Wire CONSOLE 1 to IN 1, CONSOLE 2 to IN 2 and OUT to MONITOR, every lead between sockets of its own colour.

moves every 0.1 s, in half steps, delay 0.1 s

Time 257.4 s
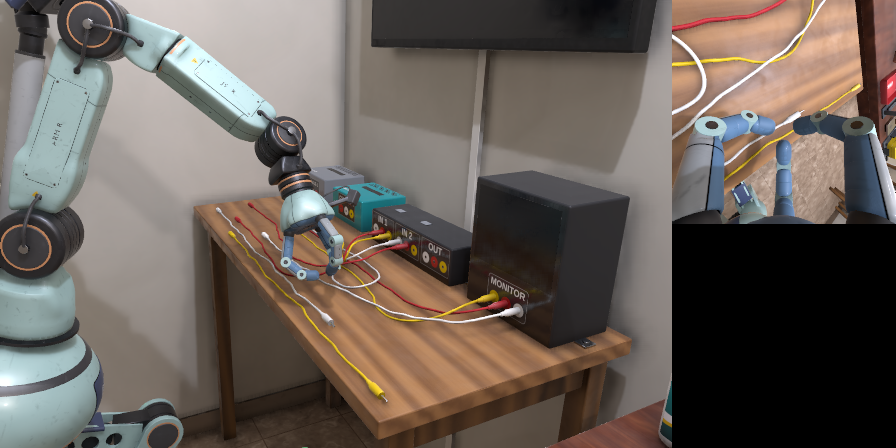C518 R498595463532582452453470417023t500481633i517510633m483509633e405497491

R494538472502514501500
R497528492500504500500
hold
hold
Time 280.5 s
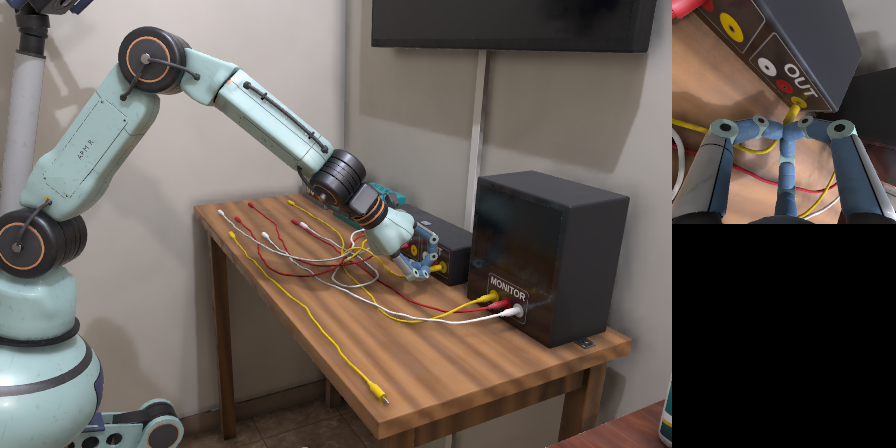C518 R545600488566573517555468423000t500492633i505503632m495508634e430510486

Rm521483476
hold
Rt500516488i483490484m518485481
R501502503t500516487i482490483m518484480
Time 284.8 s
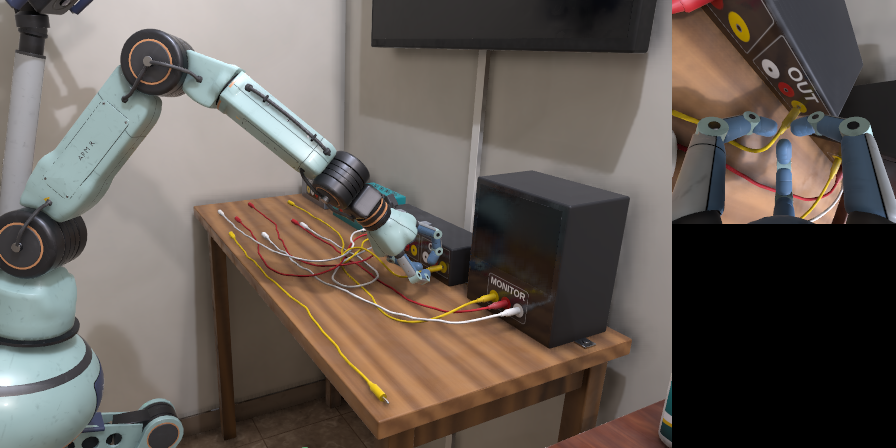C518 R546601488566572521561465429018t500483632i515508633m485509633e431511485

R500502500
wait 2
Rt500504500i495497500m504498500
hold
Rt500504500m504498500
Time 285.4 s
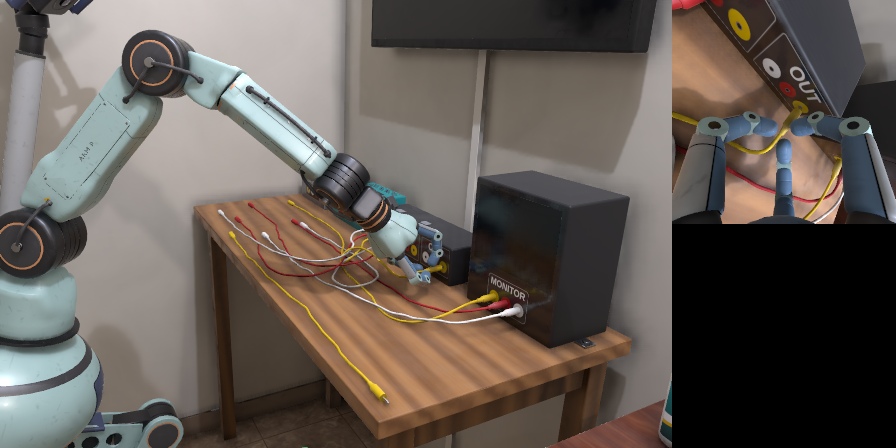C518 R546601488566572521561465429017t500484632i514508633m485508633e431511485

Rt500504500i500500499m504497500
Rt500504500m504497500
Rt500504500m504497500
Rt500504500m505498500
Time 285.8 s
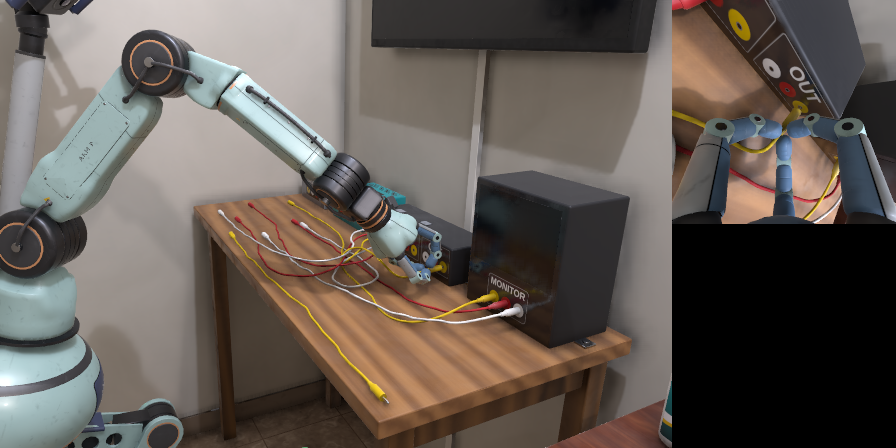C518 R546601488566572521561465429007t500489632i511506632m490505633e431511485

Rt500503498i495497497m505497496
Rt500503497m506497495
Rt500503497
Rm505497496
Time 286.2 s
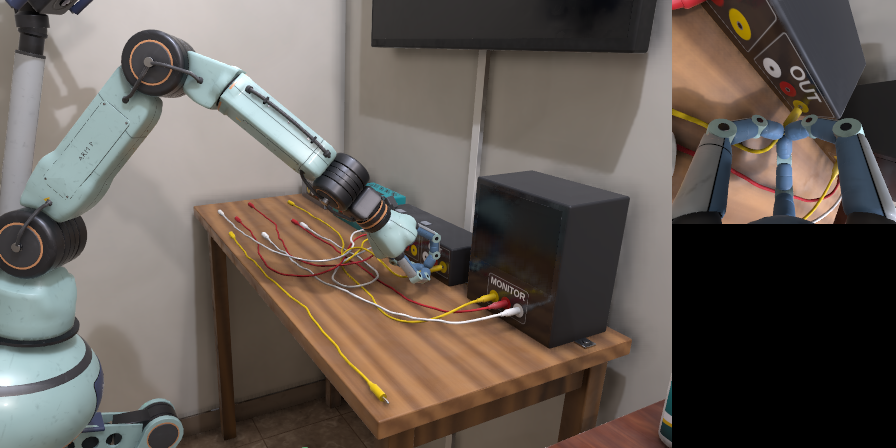C518 R546601488566572521561465429002t500491632i508504630m492505633e431511485

hold
Ri499499500
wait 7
R501498503
R504496504
R508496506
R513498506501500498500
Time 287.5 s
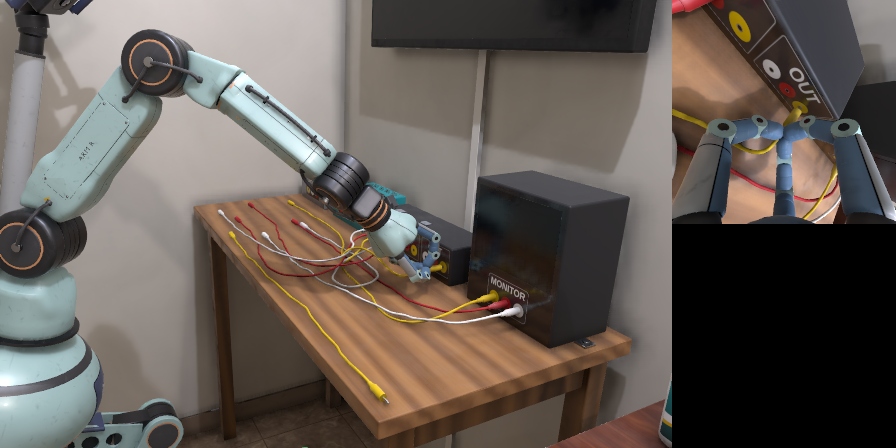C518 R546601489566572521561465429002t500491632i507504630m492505632e431511485

R514500507
R516500508t500505498i498499499m507496497
R518502509
R518502509t500506497i498499499m509495495
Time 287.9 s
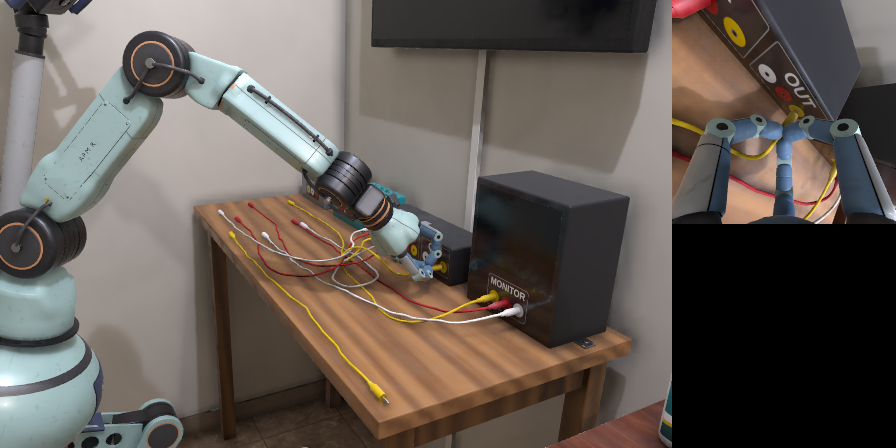C518 R547600489566572521561465429002t500490632i506503629m491506633e432512485

R518502509t500507496i497499499m510494493
R520502510t500508495i498499499m512493492
R521502511
R523504512t500510494i498498500m514493491
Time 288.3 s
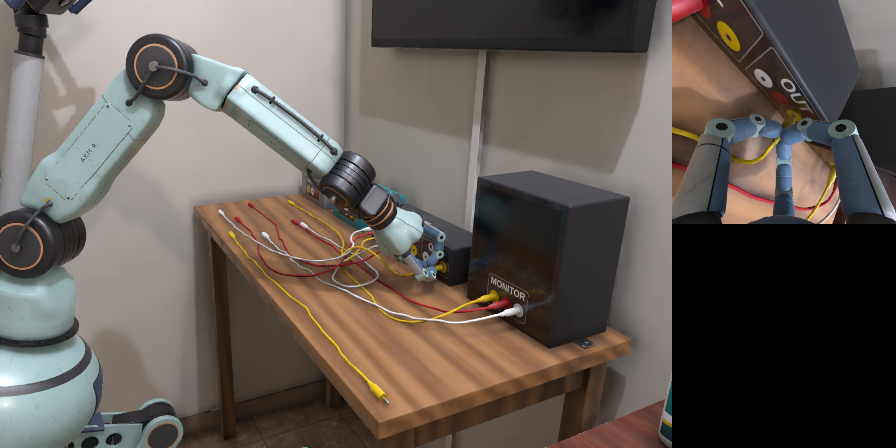C518 R549601490566572521561465429002t500488633i503502627m489506634e433513486

R521504511t500511493i498498499m515493490
R502502501500500500500
Rt500512492i497498499m517492489
Ri496497498m517491488
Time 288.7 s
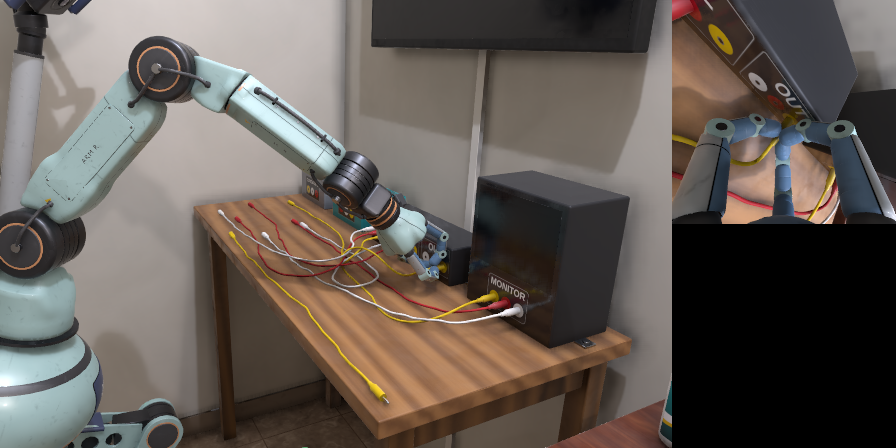C518 R550600491566572521561465429002t500488634i503502626m489505634e434513486

hold
Rt500513490i495496496m518490486
hold
R500500500t500514490i493495495m519489485
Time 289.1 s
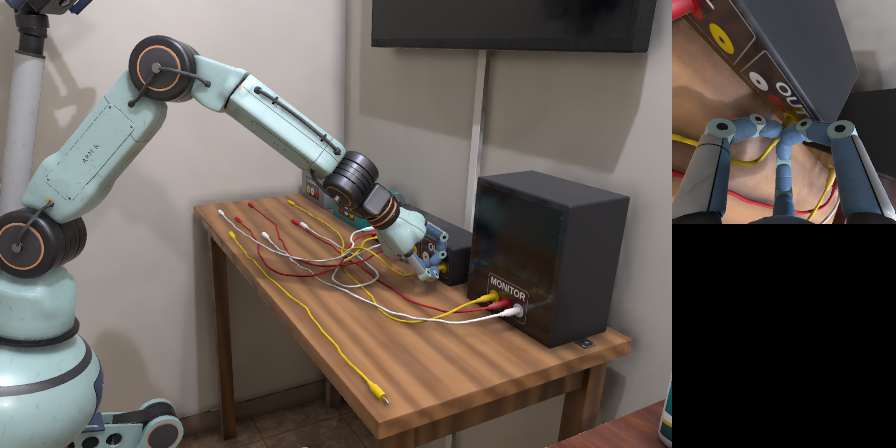C518 R550601490566572521561465429002t500489634i502502626m489506634e434513486

hold
R502500501t500514489m519487483
hold
Rt500515489i494495495m520486482
R500500500t500515488i493495495m520486481
Rt500516488i493495494m521485480
hold
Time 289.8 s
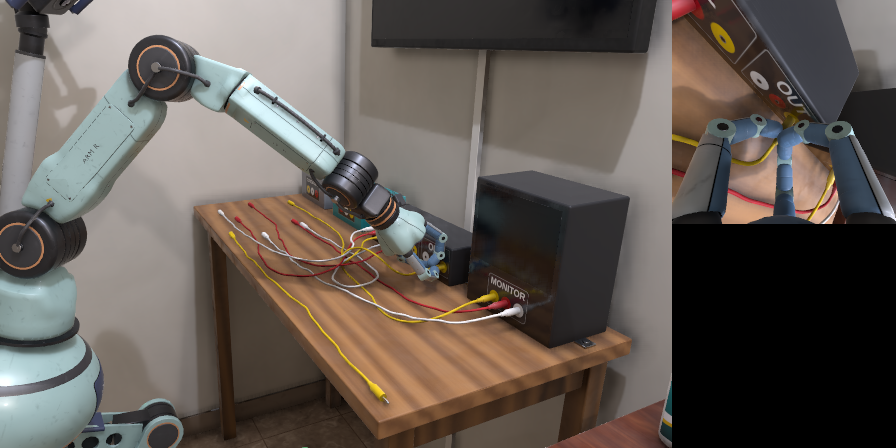C518 R550601490566572521561465429000t500489634i500501625m490507634e433513486

Rt500517487i493495495m522484478
R502500501t500511492i498498500m515488487
R504498502t500502498i503502502m503496497
R505500503t500498500i506504503m498500500
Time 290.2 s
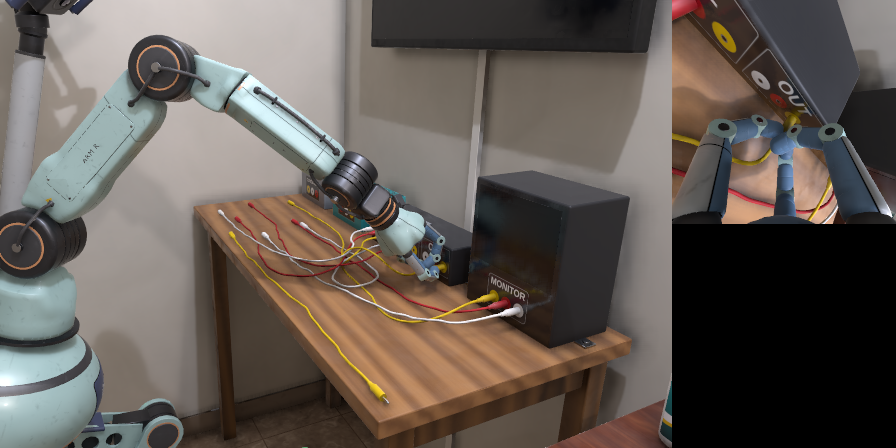C518 R549601490566572521561465429003t500490634i494497620m491507634e433513486

Rt500496500i507505503m496501500
Rt500493500i510506504m495503500
Rt500490499i513507506m493504499
Rt500493499i513507507m494503499
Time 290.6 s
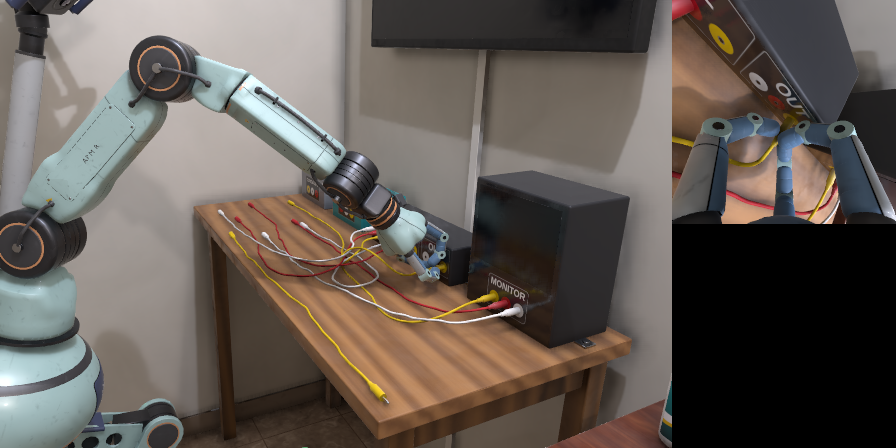C518 R550601491566572521561465429007t500484634i502503624m486509634e434513486

Rt500498499i514507509m498501499
Ri516507510m500499500
Ri517508510m501499500
R504498502t500501500i519509509m501499500
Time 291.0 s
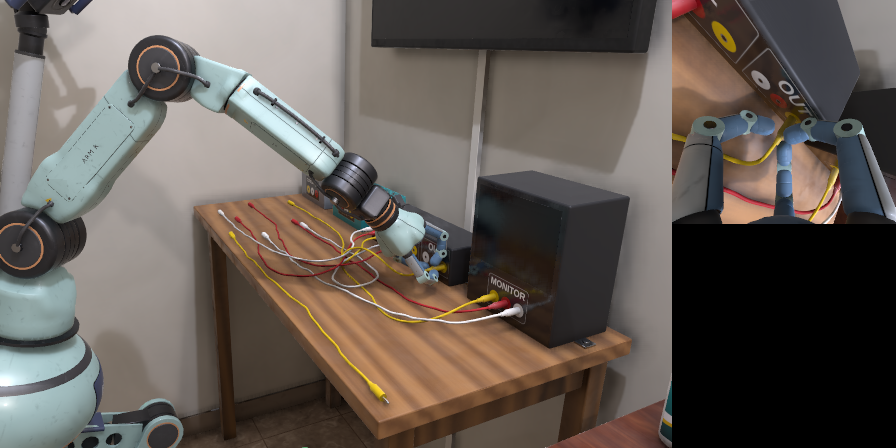C518 R550601490566572521561465429016t500480633i507505627m483510633e434513486

R498498499i520509509
R493496496i521510509
R487490495i521509508
R481478493i518508506
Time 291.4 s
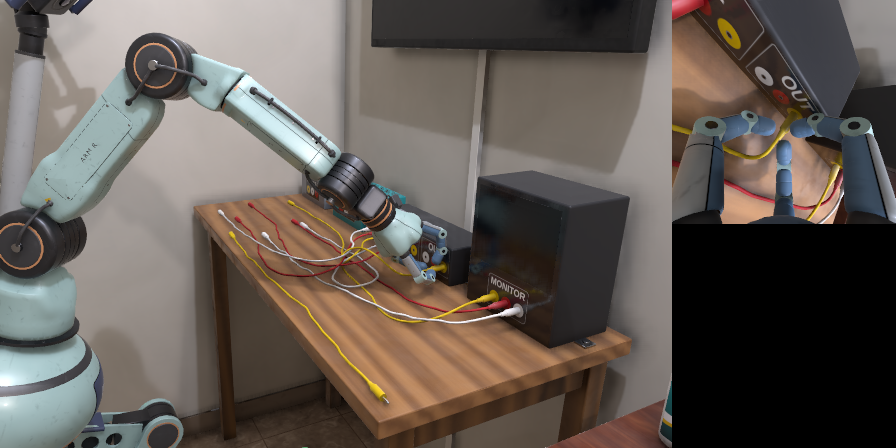C518 R548600490567571521561465429022t500481633i516510633m483510633e433512485

R475462487
R462454495499494502500i496498499
R444458528496478503500i488495496
R432470564496460503500i487494496
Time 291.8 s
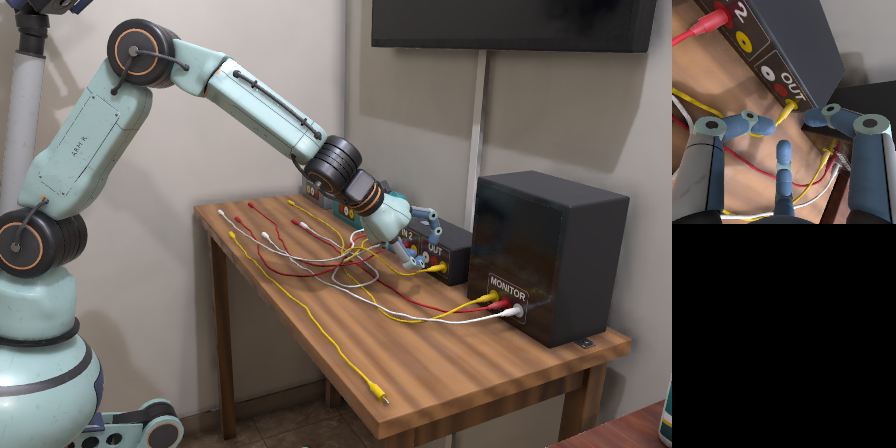C518 R541592489565572524563465431030t500481633i528514637m483510633e426507485

R429486592496446504500i492496497
R430500608494440504500i496498498
R430508612494438504500
R431506611496438504500
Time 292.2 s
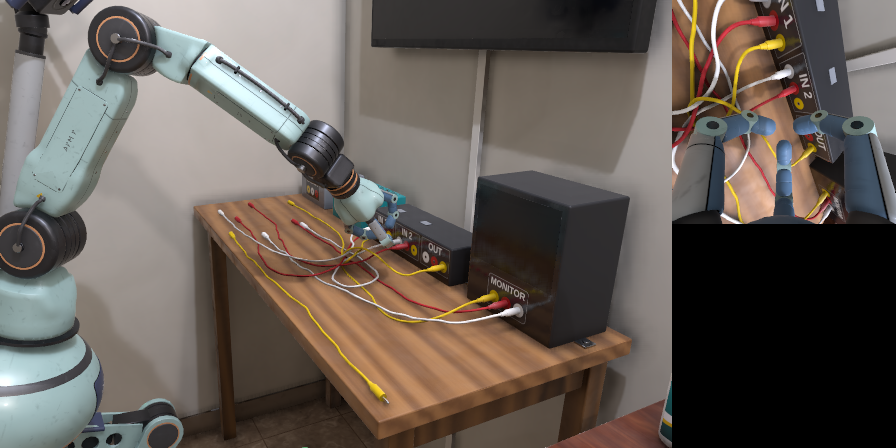C518 R525590510551575543585463462022t500481633i517510633m483510633e418503488

R428506612496438504500
R428506612494438504500
R429508614494438504500
R430508612496438504500
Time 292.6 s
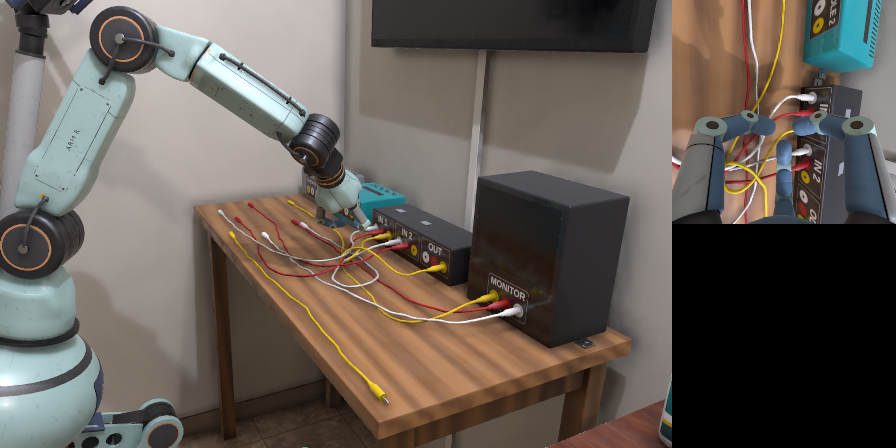C518 R509592534526578556593465505022t500481633i517510633m483510633e416502491

R428508612496436504500
R428506612494436504500
R430506612494438504500
R433510607496442504500
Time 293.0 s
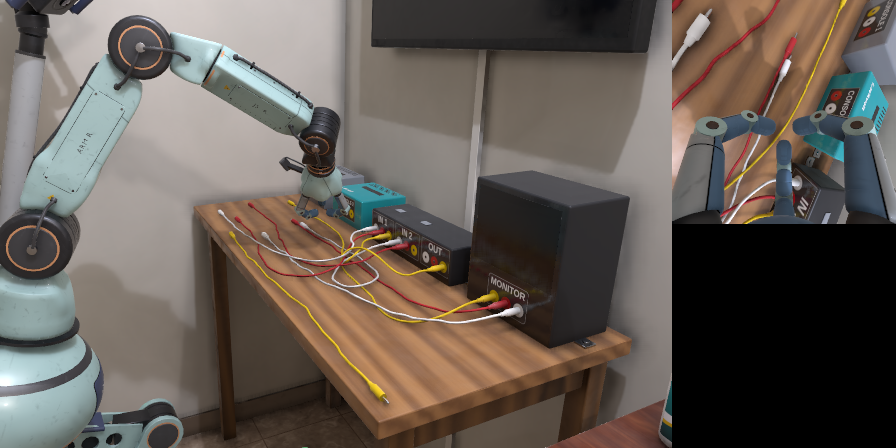C518 R493593557498582558582468548022t500481633i517510633m483510633e419505497

R439522595496448504500
R452532572496460503500
R475538541499476502500
R490534515
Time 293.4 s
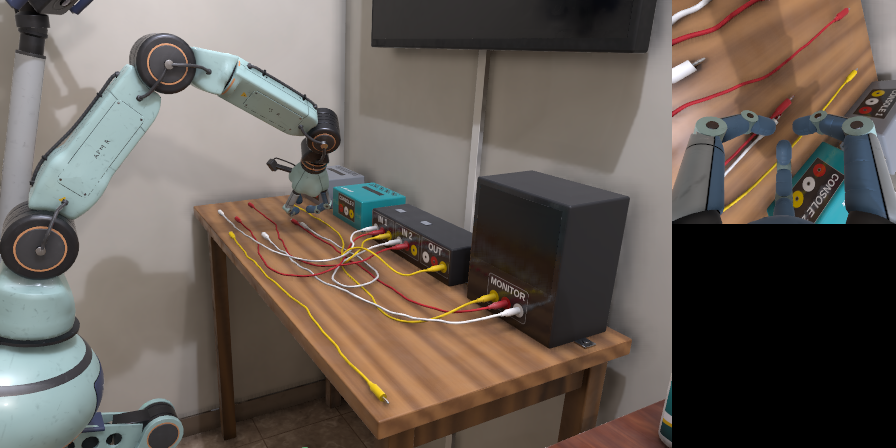C518 R481598575477584550561473574022t500481633i517510633m483510633e425511506

R498520504502498501500
hold
hold
hold
R499500502
